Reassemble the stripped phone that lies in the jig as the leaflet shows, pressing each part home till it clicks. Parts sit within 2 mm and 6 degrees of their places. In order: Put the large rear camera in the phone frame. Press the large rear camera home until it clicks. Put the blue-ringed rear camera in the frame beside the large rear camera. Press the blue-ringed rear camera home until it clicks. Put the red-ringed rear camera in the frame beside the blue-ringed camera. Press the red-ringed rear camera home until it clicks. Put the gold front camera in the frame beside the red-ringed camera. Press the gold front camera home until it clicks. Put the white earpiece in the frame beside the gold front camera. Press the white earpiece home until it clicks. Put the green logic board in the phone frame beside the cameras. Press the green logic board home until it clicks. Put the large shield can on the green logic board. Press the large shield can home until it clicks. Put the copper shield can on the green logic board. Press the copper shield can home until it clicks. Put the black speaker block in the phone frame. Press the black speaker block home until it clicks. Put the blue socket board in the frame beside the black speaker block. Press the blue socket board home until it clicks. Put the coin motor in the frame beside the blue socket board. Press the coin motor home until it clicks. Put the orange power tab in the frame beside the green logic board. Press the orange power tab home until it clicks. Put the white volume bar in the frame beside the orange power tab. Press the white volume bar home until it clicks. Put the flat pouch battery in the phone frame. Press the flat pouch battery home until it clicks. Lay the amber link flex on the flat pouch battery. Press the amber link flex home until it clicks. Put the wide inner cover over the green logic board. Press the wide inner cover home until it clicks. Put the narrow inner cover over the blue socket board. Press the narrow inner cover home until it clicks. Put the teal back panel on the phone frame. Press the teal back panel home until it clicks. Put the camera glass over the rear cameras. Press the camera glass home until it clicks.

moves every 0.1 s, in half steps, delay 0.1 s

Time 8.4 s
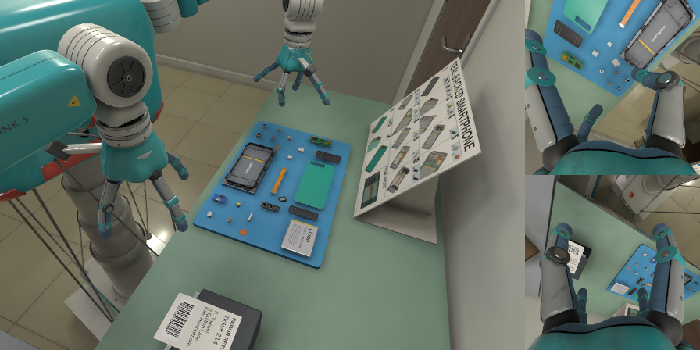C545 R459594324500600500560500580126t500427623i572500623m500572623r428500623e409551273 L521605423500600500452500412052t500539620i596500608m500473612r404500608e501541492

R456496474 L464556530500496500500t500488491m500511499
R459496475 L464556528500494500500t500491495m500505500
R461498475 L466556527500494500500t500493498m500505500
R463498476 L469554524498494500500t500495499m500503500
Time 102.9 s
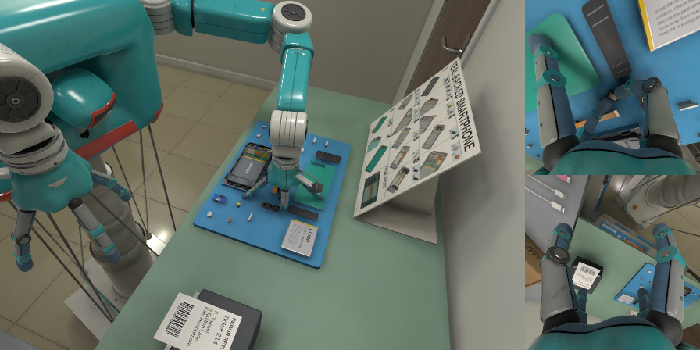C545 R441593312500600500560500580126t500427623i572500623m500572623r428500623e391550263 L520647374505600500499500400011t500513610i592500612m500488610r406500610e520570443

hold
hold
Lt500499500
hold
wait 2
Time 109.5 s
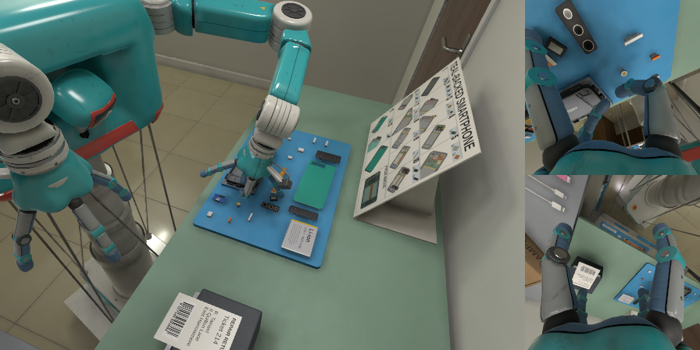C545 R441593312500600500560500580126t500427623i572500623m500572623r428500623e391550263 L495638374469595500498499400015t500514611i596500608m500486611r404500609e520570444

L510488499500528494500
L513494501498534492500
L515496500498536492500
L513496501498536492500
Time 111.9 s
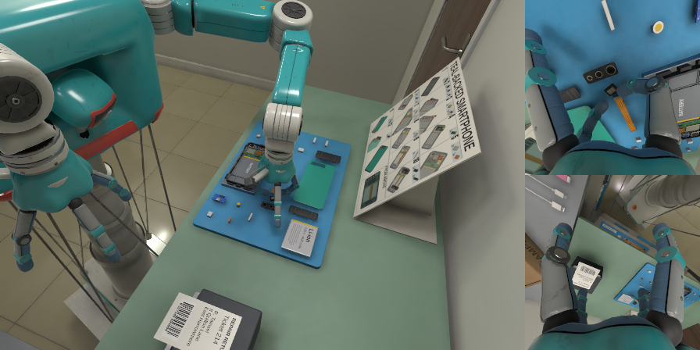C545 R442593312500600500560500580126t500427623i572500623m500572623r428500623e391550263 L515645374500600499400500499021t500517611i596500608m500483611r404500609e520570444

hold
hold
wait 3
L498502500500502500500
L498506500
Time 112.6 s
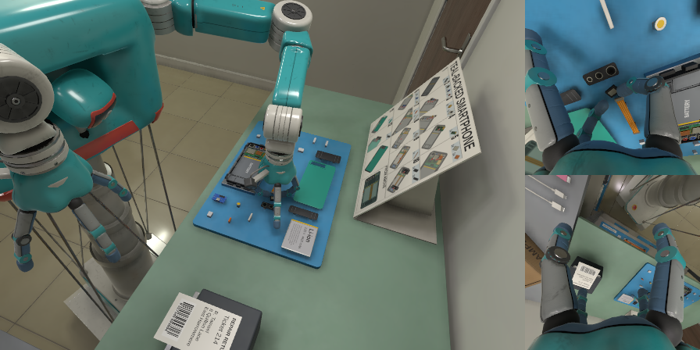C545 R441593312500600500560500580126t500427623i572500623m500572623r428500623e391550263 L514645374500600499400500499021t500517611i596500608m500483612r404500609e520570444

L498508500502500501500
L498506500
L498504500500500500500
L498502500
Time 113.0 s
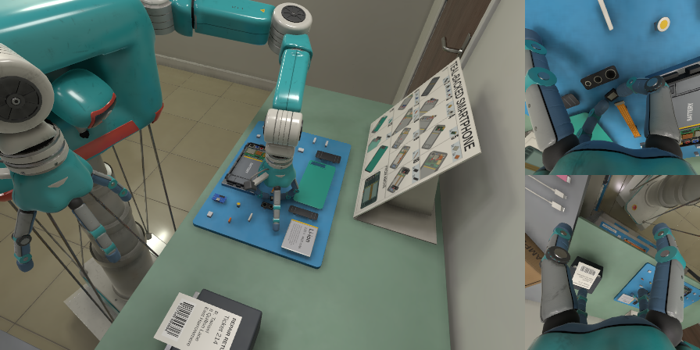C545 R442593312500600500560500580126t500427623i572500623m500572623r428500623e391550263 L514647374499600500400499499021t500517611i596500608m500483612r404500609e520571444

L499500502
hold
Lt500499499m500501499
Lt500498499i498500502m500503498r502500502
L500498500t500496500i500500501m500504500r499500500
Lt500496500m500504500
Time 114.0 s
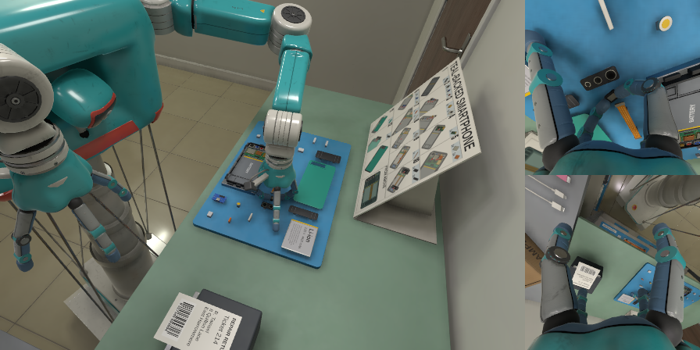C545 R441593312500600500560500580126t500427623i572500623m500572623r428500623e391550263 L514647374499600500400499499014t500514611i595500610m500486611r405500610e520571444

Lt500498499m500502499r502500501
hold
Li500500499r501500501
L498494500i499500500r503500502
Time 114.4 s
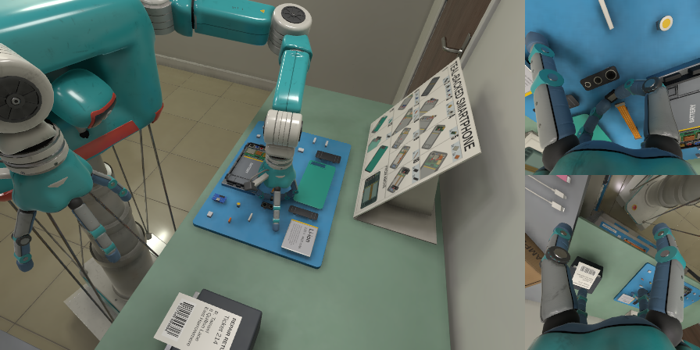C545 R441593312500600500560500580126t500427623i572500623m500572623r428500623e391550263 L514647374499600500400499499014t500514611i593500611m500487610r407500611e520571444

L495474503500498500500
L493452504500492500500t500499500i498500502
L484454508500480500500e502470510
L474468513500468500500
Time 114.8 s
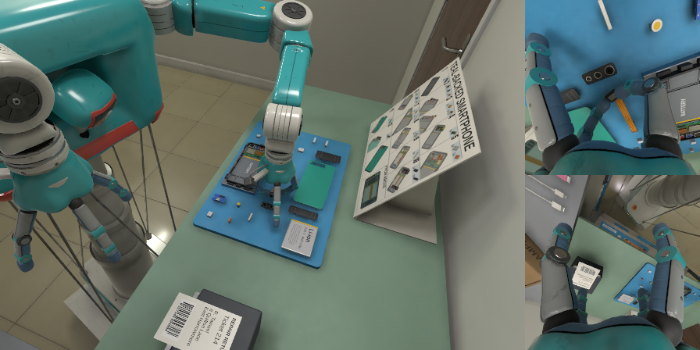C545 R442593312500600500560500580126t500427623i572500623m500572623r428500623e391550263 L513641375499600500400499495013t500513611i592500612m500487611r410500614e520567445

L471480516500464500500
L470486514500464500500
L471490516500462500500
L471492516500462500500
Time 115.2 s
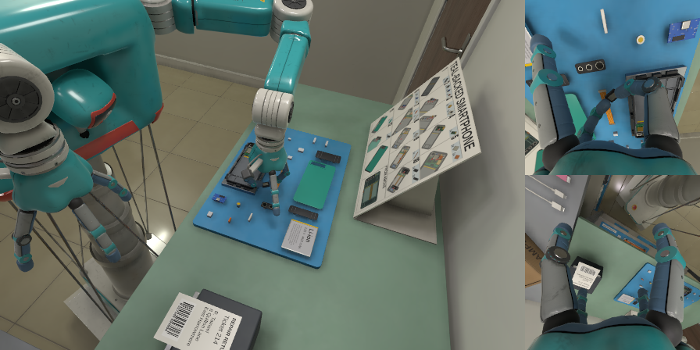C545 R441593312500600500560500580126t500427623i572500623m500572623r428500623e391550263 L507637378499600500406499465013t500513611i590500614m500487611r411500614e520565448

L471494516500464500500
L470494514500464500500
L471496516500462500500
L471498516500462500500
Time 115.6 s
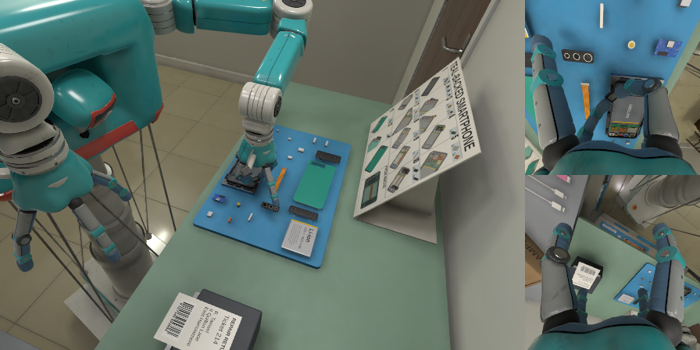C545 R441593312500600500560500580126t500427623i572500623m500572623r428500623e391550263 L501637381500600500420500441013t500513611i590500614m500487611r411500614e520566450

L471500516500462500500
L471500516500464500500
L470502514500464500500
L470504514500464500500
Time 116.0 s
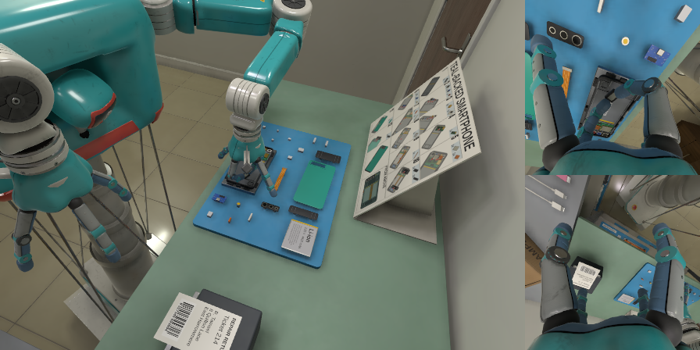C545 R441593312500600500560500580126t500427623i572500623m500572623r428500623e391550263 L495637384500600500436500423013t500513611i590500614m500487611r411500614e520567451

L470506514500464500500
L472508513498464500500
L478514512498472500500
L484516510500482500500
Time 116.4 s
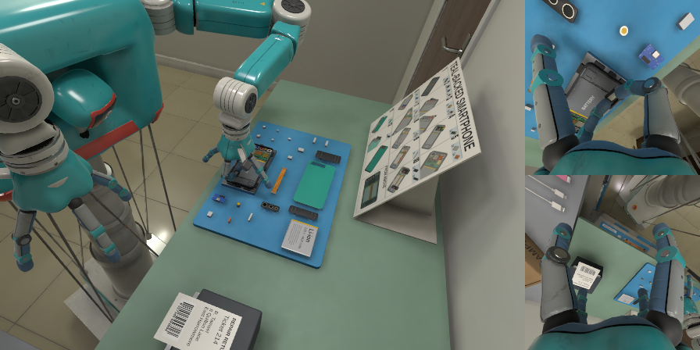C545 R441593312500600500560500580126t500427623i572500623m500572623r428500623e391550263 L489640387499600499461499408013t500513611i590500614m500487611r411500614e520570452

L491510504500490500500
L496502501
hold
hold
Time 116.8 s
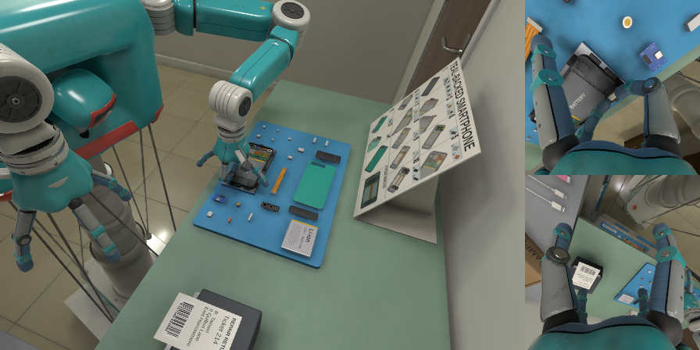C545 R441593312500600500560500580126t500427623i572500623m500572623r428500623e391550263 L488642387499600499465499406013t500513611i590500614m500487611r411500614e519572452

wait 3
L500502502502502500500
L500504502502504500500
L500504502
L499504502
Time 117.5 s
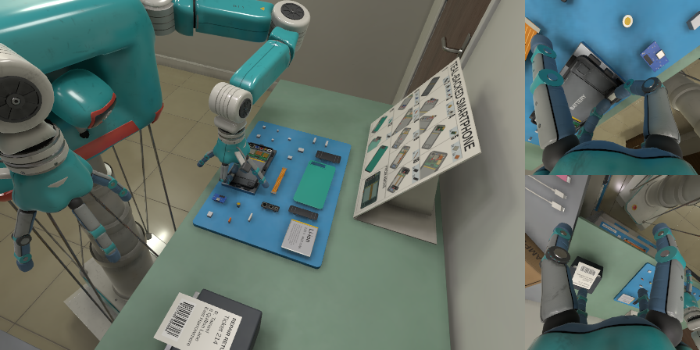C545 R441593312500600500560500580126t500427623i572500623m500572623r428500623e391550263 L488643388500600500463500407013t500513611i590500614m500487611r411500614e519572451

L499502502
Lt500499499m500501500
Lt500499500
Lt500501501m500499500
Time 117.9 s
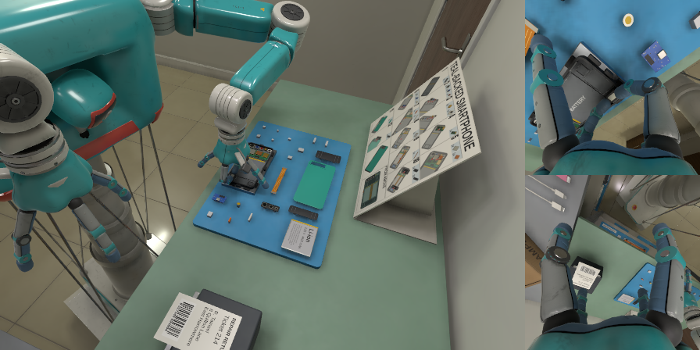C545 R441593312500600500560500580126t500427623i572500623m500572623r428500623e391550263 L488643388500600500463500407013t500513611i590500614m500486611r411500614e519572452

Lt500503501m500498500
Lt500503500
hold
hold
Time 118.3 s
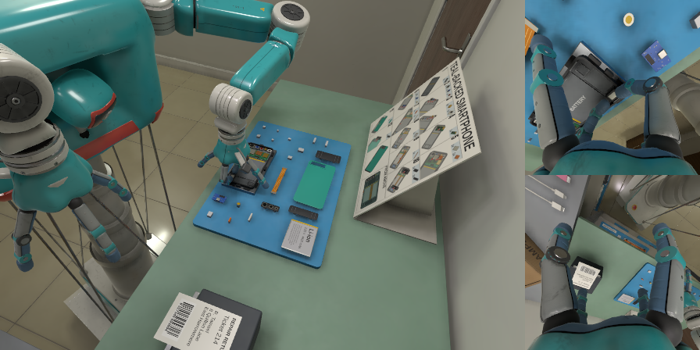C545 R441593312500600500560500580126t500427623i572500623m500572623r428500623e391550263 L488643388500600500463500407018t500516610i590500614m500485611r411500614e519572452

Lt500502501
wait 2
L497488495492502502500e500492506
L495480489485502506500e501484520
L492482485475500508500i502500498m500499500r498500498
L489490482470500512500i504500497r495500497
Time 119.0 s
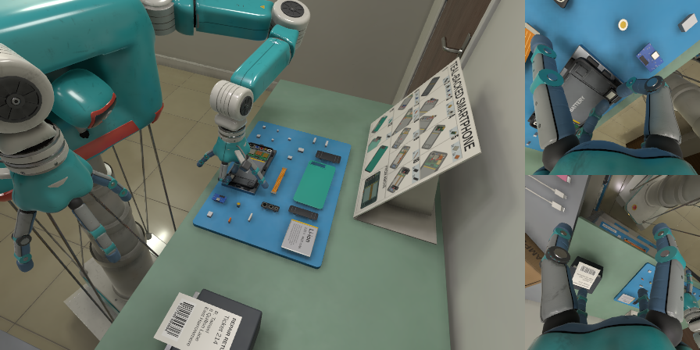C545 R441593312500600500560500580126t500427623i572500623m500572623r428500623e391550263 L488641386497600492463492408019t500517611i590500614m500485611r410500613e519571456

L491494480467500515500i505500496
L491496480468500512500r496500497
L491496482472500511500i502500498
L493500487479500507500
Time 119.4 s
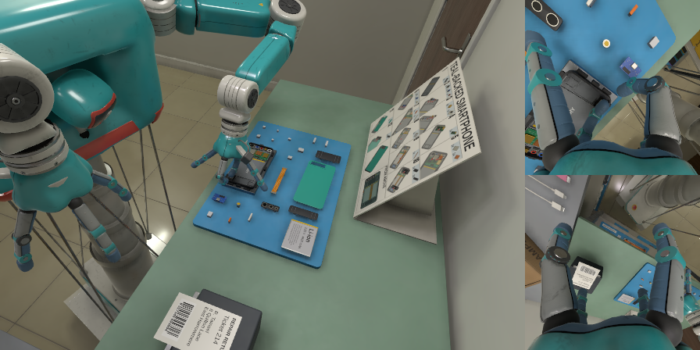C545 R441593313500600500560500580126t500427623i572500623m500572623r428500623e391550263 L485640381488594470465467412020t500517611i595500610m500484611r405500610e517573464

L497502495489500505500i501500499r498500498
L498504499i503500497
L500508500i503500497
L498510500
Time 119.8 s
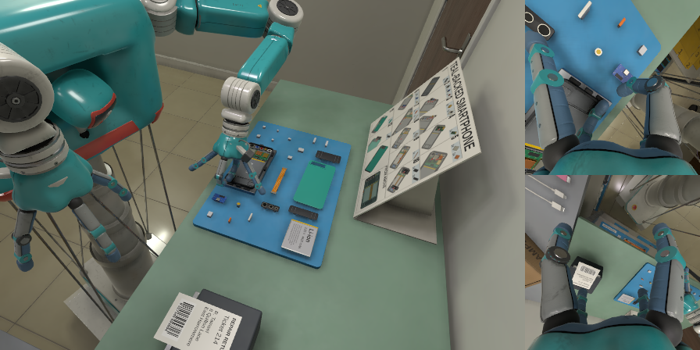C545 R441593312500600500560500580126t500427623i572500623m500572623r428500623e391550263 L485641379485591463466460415019t500517611i594500610m500484611r406500610e517574466

L498512500i502500498
L498514500
L498516499m500496503
L498516499498500500500
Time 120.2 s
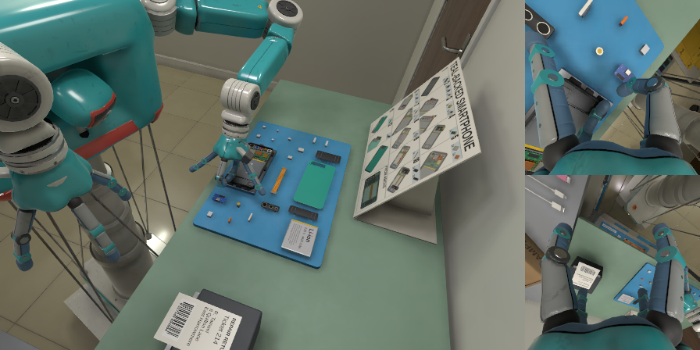C545 R441593313500600500560500580126t500427623i572500623m500572623r428500623e391550263 L485642380485592463466460415017t500517611i594500611m500487608r406500610e517575466

Lm500495505
Lm500494506
Lm500493506
Lm500492507
L497512497m500491507
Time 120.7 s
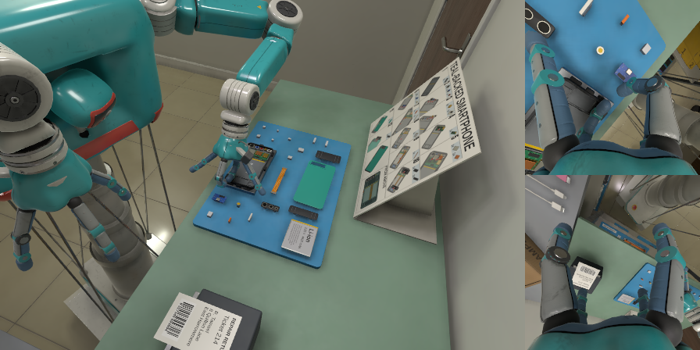C545 R441593313500600500560500580126t500427623i572500623m500572623r428500623e391550263 L485642380486592464466461415016t500517611i594500611m500487609r406500610e517575466

L497496495499500502500m500490507
L496482493502500500500t500496500m500497504
L492480485513498493500t500495497i502500498m500506496r499500499
L488482478521496486500t500490494i499500501m500518487r501500501
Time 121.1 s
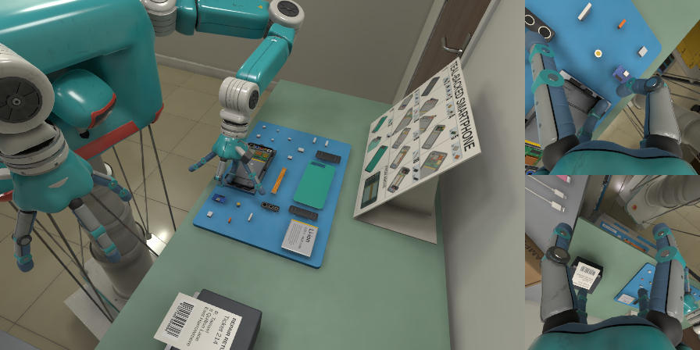C545 R442593313500600500560500580126t500427623i572500623m500572623r428500623e391550263 L484639377489595470465468412013t500513610i594500611m500487611r406500610e518574461

L487490472527496483500t500488491i496500503m500521483r504500503
L487498472529496482500t500502503i503500497m500497503r497500497
L489504474527498483500t500506505r496500497
L490510478525498485500
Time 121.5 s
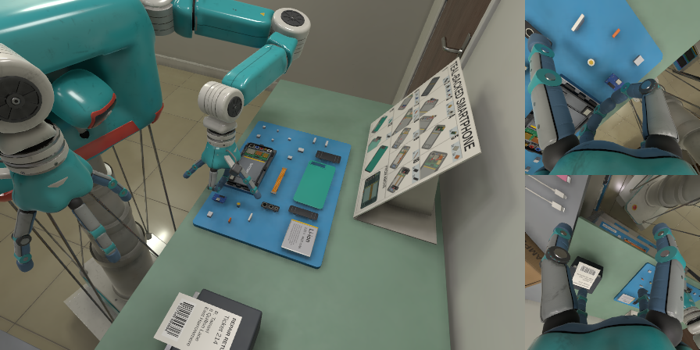C545 R442593312500600500560500580126t500427623i572500623m500572623r428500623e391550263 L482639372502599490464491407008t500512610i595500610m500490610r404500609e519574441

L490516484518498489500
L494518491511500493500e492504459
L497510497505500497500m500499500
hold
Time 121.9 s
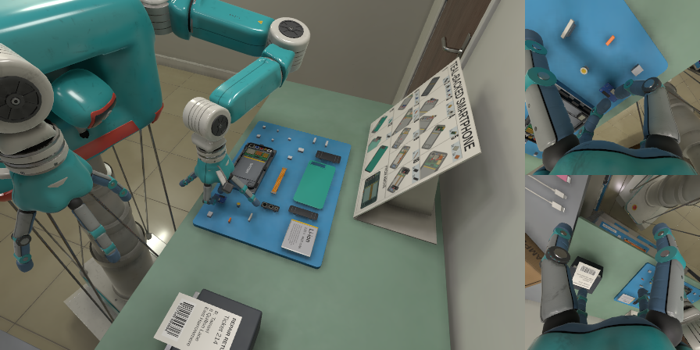C545 R442593312500600500560500580126t500427623i572500623m500572623r428500623e391550263 L481643370506600498465500406012t500513611i596500608m500487611r405500610e518575431

Lr498500498
hold
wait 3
L498504500
L498508500
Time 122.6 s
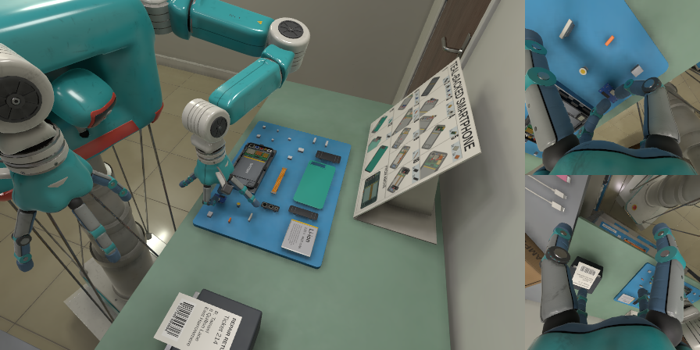C545 R441593312500600500560500580126t500427623i572500623m500572623r428500623e391550263 L481643370506600498465500406013t500513611i596500608m500487611r405500610e518575431

L499508502
L499506502498500500500
L498506500
hold
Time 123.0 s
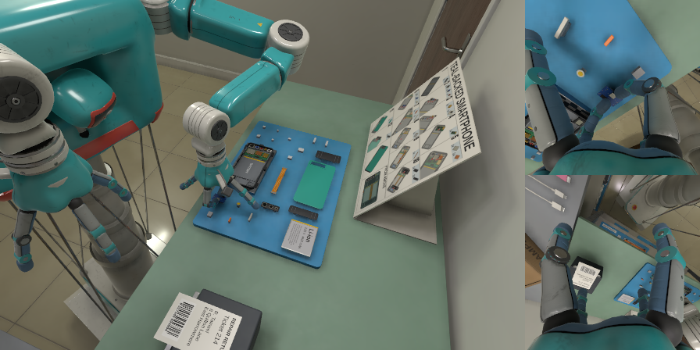C545 R441593312500600500560500580126t500427623i572500623m500572623r428500623e391550263 L481645370506600497465499406013t500513611i596500608m500487611r405500610e517577431

L500500500
Lt500496500m500504500r499500499
Lt500495500m500505500
L499498502t500495500
Lt500501500m500504500r498500498
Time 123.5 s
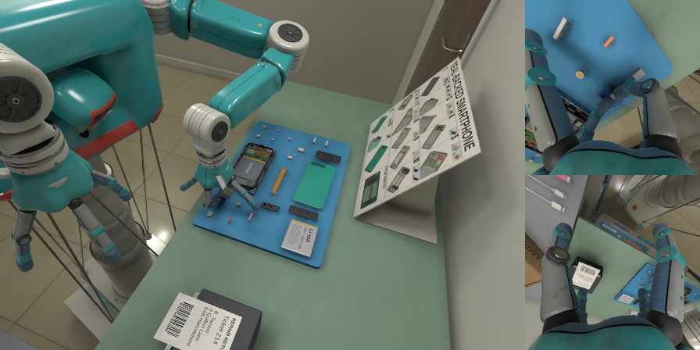C545 R441593312500600500560500580126t500427623i572500623m500572623r428500623e391550263 L481645370506600497465499406005t500509611i596500608m500491611r406500610e517577431

Lt500500499m500501500
Lt500498499i498500502m500501499r499500499
Li497500503r501500500
Li496500503
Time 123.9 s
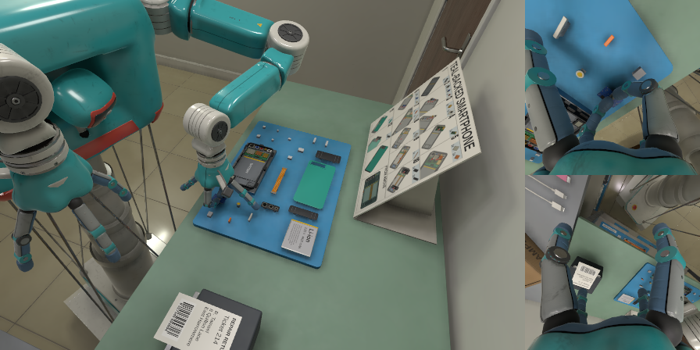C545 R441593312500600500560500580126t500427623i572500623m500572623r428500623e391550263 L481645370506600497465499406004t500509611i595500609m500492611r406500611e517577431

Lt500499500i496500503m500502499
Lr498500499
Li498500502
L498496500
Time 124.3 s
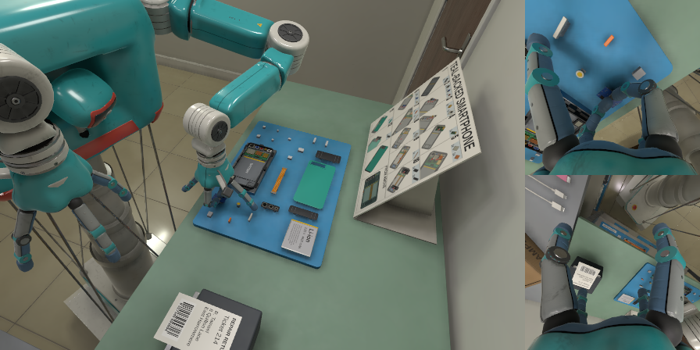C545 R441593312500600500560500580126t500427623i572500623m500572623r428500623e391550263 L481645370506600497465499406004t500509611i591500613m500491611r409500613e517577431

L500484502
L503470503r501500500
L512458514i501500499r501500501
L521456528502498500500r502500502
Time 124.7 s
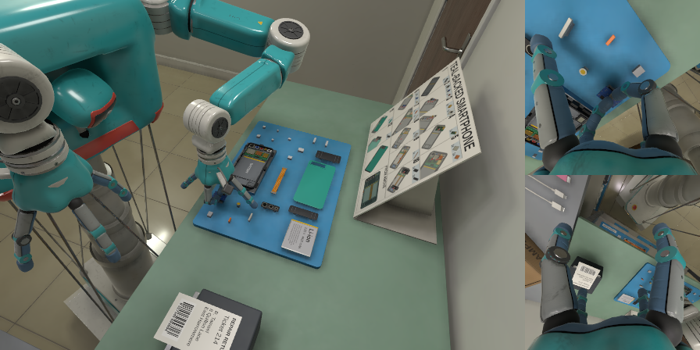C545 R441593312500600500560500580126t500427623i572500623m500572623r428500623e391550263 L482641371506600497465499406003t500509611i590500614m500492611r408500612e518573433

L536470543
L546486550i499500500r500500499
L541504547
L530516536
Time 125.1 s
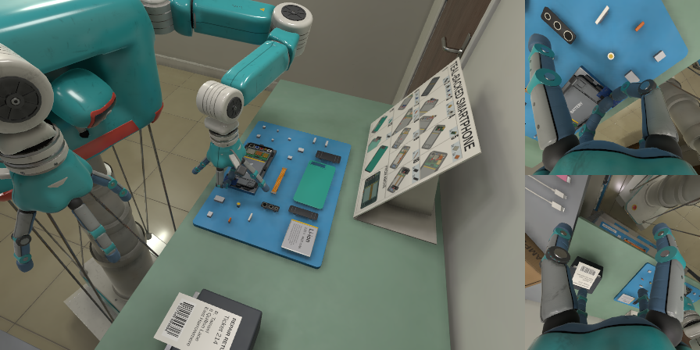C545 R442593313500600500560500580126t500427623i572500623m500572623r428500623e391550263 L491637381506600497465500406003t500509611i590500613m500492611r410500614e520569446

L518522522
L509520510
L503512503
L500502502
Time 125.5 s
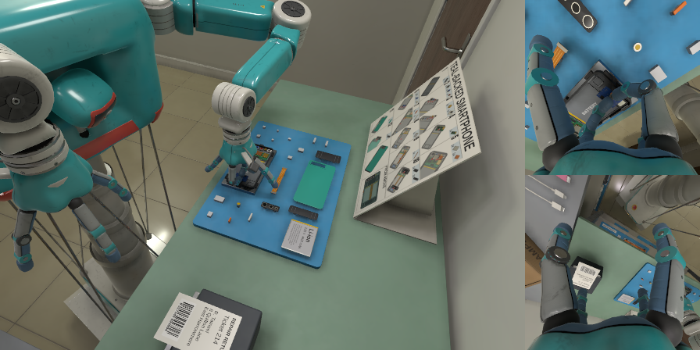C545 R442593312500600500560500580126t500427623i572500623m500572623r428500623e391550263 L494641384506600498466500406003t500509611i590500613m500492611r412500615e520571450

hold
hold
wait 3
L498500499500502500500
L496504499
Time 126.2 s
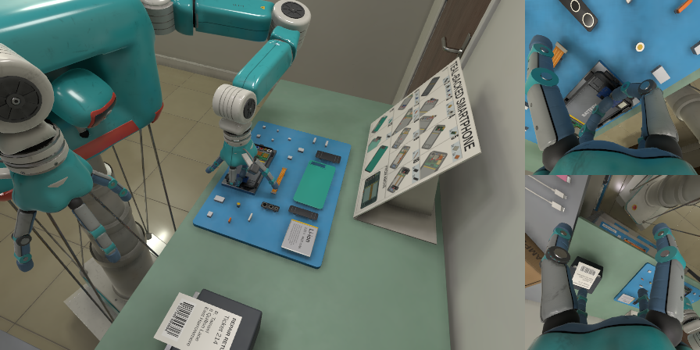C545 R441593312500600500560500580126t500427623i572500623m500572623r428500623e391550263 L494642384506600498465500406003t500509611i590500613m500492611r412500615e520571450

L498506500500502500500
L498504500
L498502500
Lr497500497
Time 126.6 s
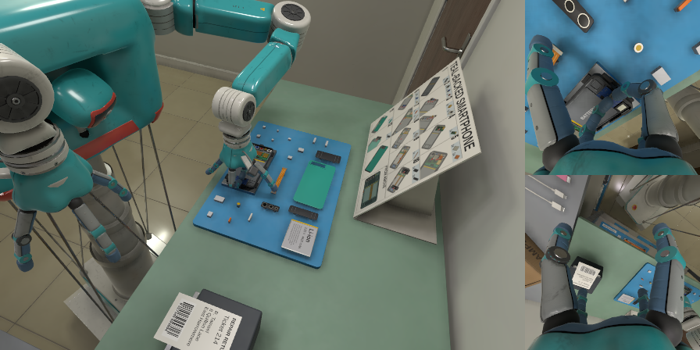C545 R441593312500600500560500580126t500427623i572500623m500572623r428500623e391550263 L493643384506600498464500407003t500508611i590500613m500492611r412500615e519572449

Lm500501500r499500499
Lt500501501m500499500r499500500
Lt500503501m500498500
Lt500505500m500496499
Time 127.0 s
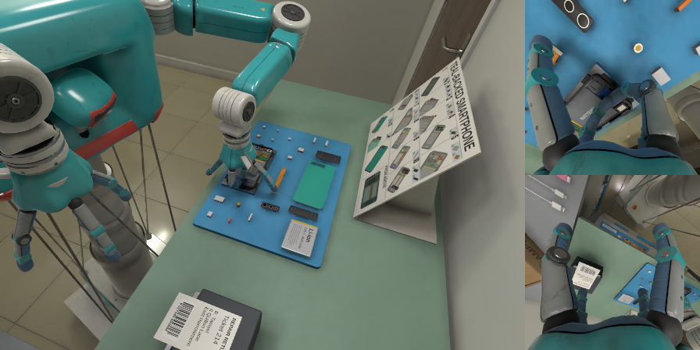C545 R441593312500600500560500580126t500427623i572500623m500572623r428500623e391550263 L493643384506600498464500407004t500509611i590500613m500491611r412500616e519572449

hold
Lr501500501
Lt500502501
hold
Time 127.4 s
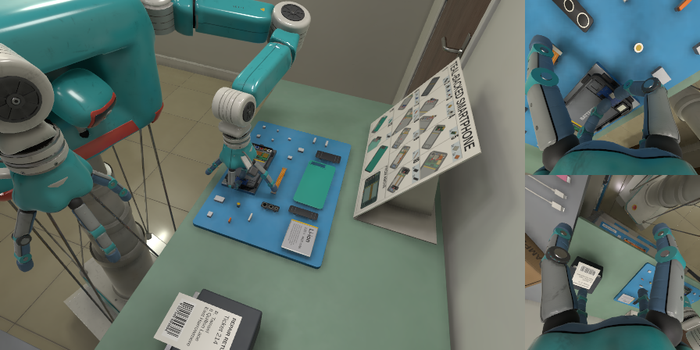C545 R441593312500600500560500580126t500427623i572500623m500572623r428500623e391550263 L493643384506600498464500407011t500512610i590500613m500488610r412500615e519572450

Lr499500500
Lt500502502
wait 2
L501488506504500499500
L502476510512500497500
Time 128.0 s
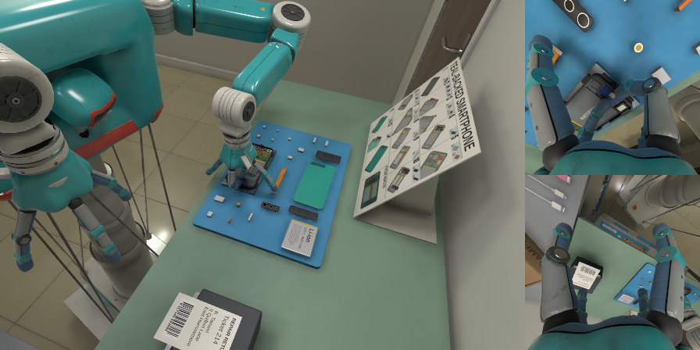C545 R441593312500600500560500580126t500427623i572500623m500572623r428500623e391550263 L493642384506600499464501407013t500514612i590500613m500488610r413500616e520571449

L506476517520500497500i502500499m500500501r496500497
L508484523528500497500t500499499i504500497r495500496
L509494527530500495500i505500497m500499501r493500494
L508500525528500495500i504500497r494500495
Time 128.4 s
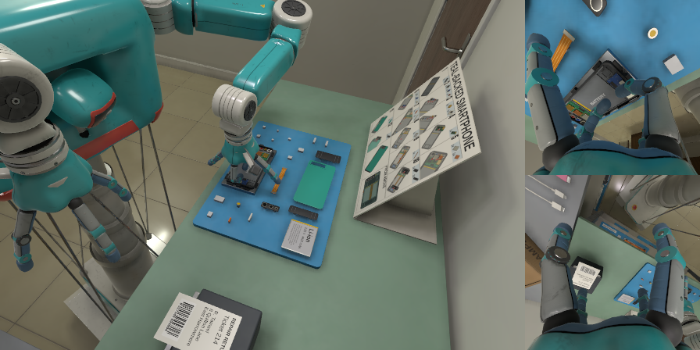C545 R441593312500600500560500580126t500427623i572500623m500572623r428500623e391550263 L495639389509598517464519409013t500514611i593500611m500487611r410500614e520569444

L507506519522498497500i503500498r494500495
L503510514516498498500r497500497
L500510508r497500498
L499508502502500500500
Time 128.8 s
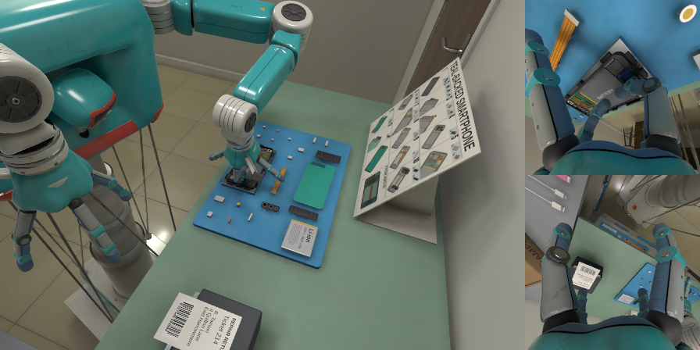C545 R442593312500600500560500580126t500427623i572500623m500572623r428500623e391550263 L497642392511595529465531411013t500513611i596500609m500487611r404500609e520570441

L500510500
L500514502
L499518502
L501522504t500503503r498500498
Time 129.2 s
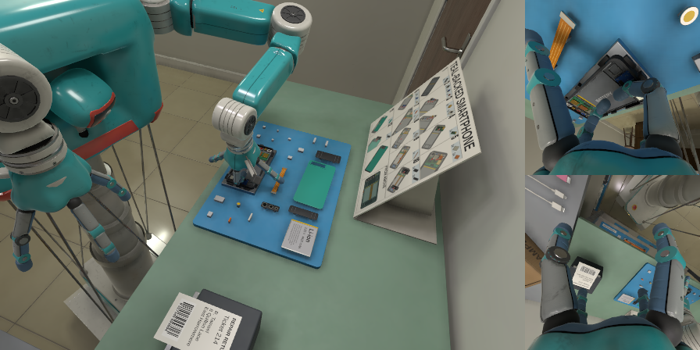C545 R441593312500600500560500580126t500427623i572500623m500572623r428500623e391550263 L496643392511595528465530411009t500510608i596500609m500487611r405500610e520571441

L501522506t500505505
L502522508t500507506
L502522510t500509507
Lt500511508
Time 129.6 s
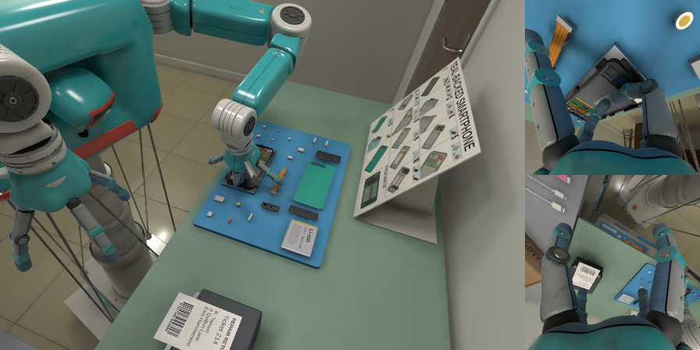C545 R441593312500600500560500580126t500427623i572500623m500572623r428500623e391550263 L496643391511596526465528411007t500507606i596500609m500487611r405500610e519571441

Lt500513509
Lt500514510
L502518510t500515510
L502504508t500516510e500496492
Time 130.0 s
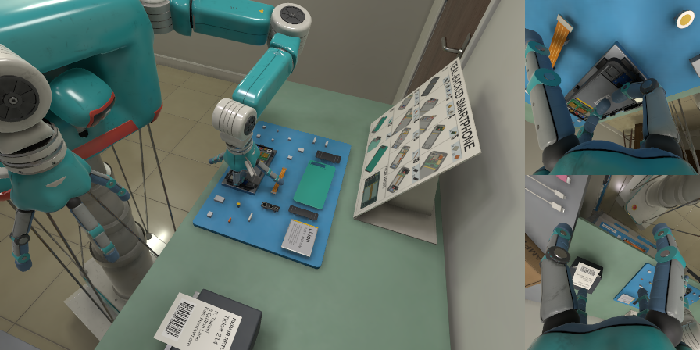C545 R441593313500600500560500580126t500427623i572500623m500572623r428500623e391550263 L496643391510596526465528411009t500509608i596500609m500487611r405500610e520571441

L501484506t500516510
L498460492502500500500t500514508
L494440477494500501500t500507503
L492440451483498504500t500493496
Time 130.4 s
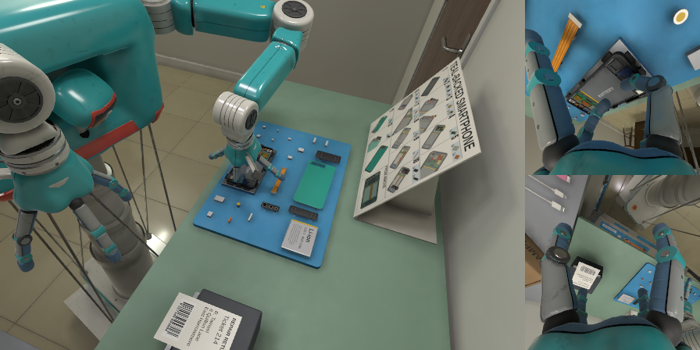C545 R442593312500600500560500580126t500427623i572500623m500572623r428500623e391550263 L496636390510596525465527410025t500525618i596500609m500487611r405500610e520566441

L488456429475498508500t500489494
L488490419472498511500
L488520420472500511500t500495497
L491542440479500507500
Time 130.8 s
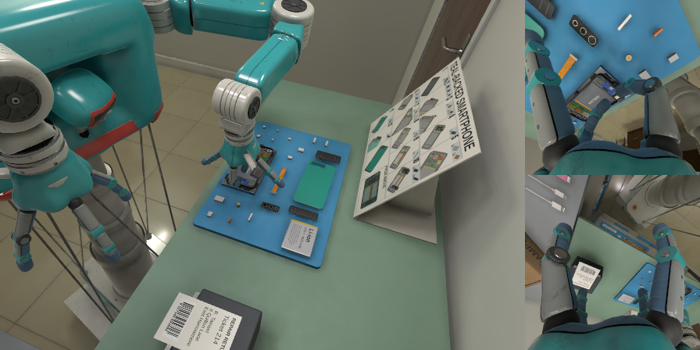C545 R442593312500600500560500580126t500427623i572500623m500572623r428500623e391550263 L494634371501600504465505406013t500514612i596500609m500487611r405500610e519567436

L495548464486500503500
L496544483492500502500
L499532494
L498516500
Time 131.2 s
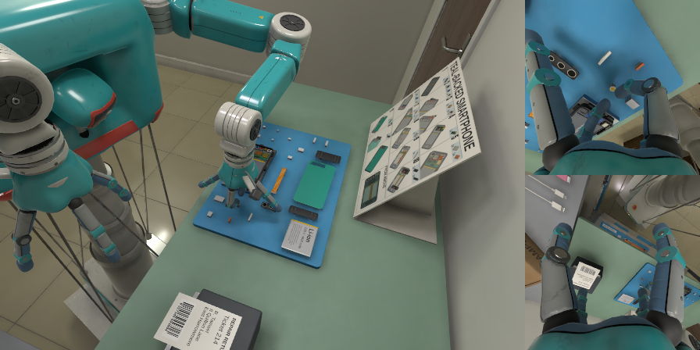C545 R442593312500600500560500580126t500427623i572500623m500572623r428500623e391550263 L493643367500600500465500406013t500513611i596500609m500487611r405500610e518574434

hold
hold
hold
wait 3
L500502502
